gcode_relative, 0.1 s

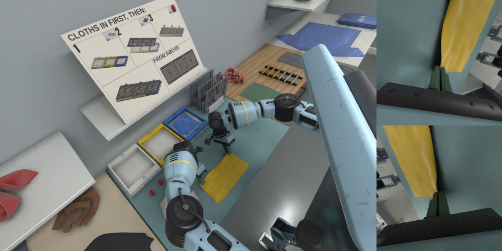R 504 -123 26, -47 0 -88, 88 -1 -47, 3. L 503 96 28, -47 0 -88, -88 -1 47, 2. Base. Camera 279 320 821, 50 -42 -76, -72 -69 -9

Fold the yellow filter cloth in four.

T1 G91 G1 X0.5 Y-0.1 Z-0.3 A0.0 B0.0 C0.0 S4.2
T2 G91 G1 X0.8 Y0.2 Z0.7 A0.3 B0.4 C0.0 S1.0
